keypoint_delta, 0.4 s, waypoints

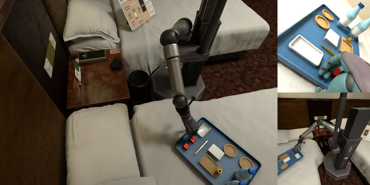R 305 991 443, 0 100 0, 66 0 -75, 24, tips 15 28 124, 24 66 125, 7 67 125, -10 40 66, -22 39 60. Base. Camera 1546, -1 80 59, 100 1 0

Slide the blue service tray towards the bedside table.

R499506501504499496498499503t500500500i500500500m500500500r500500500l500500500
